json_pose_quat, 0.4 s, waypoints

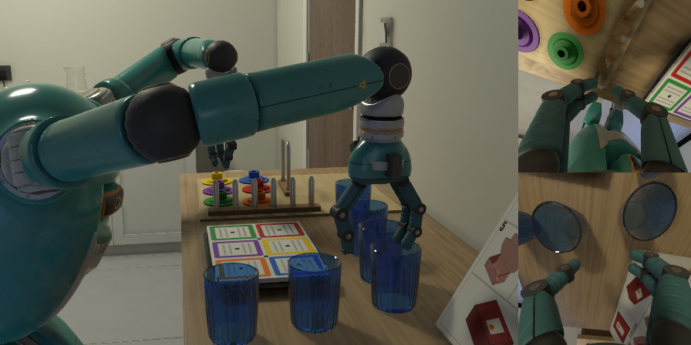R 587 -389 138, -1 3 -100, 97 25 0, 70, tips 0 -44 145, 12 43 146, -12 43 146. L 383 201 137, -1 -2 -100, 39 -92 1, 18, tips 0 18 146, 12 -17 147, -12 -17 147. Base. Camera 358 -1227 436, 7 97 -22, 100 -8 -1
{"right": {"position": [0.587, -0.389, 0.138], "rotation": [0.012, -0.611, -0.792, -0.008], "gripper": 0.070, "thumb": [0.000, -0.044, 0.145], "index": [0.012, 0.043, 0.146], "middle": [-0.012, 0.043, 0.146]}, "left": {"position": [0.383, 0.201, 0.137], "rotation": [0.007, 0.980, 0.199, -0.007], "gripper": 0.018, "thumb": [0.000, 0.018, 0.146], "index": [0.012, -0.017, 0.147], "middle": [-0.012, -0.017, 0.147]}, "base": [0.000, 0.000, 0.000]}

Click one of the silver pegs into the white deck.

{"right": {"position": [0.586, -0.388, 0.139], "middle": [-0.012, 0.043, 0.147]}, "left": {"position": [0.382, 0.202, 0.137], "gripper": 0.019, "thumb": [0.000, 0.019, 0.146], "middle": [-0.012, -0.018, 0.147]}, "base": [0.007, -0.030, 0.043]}
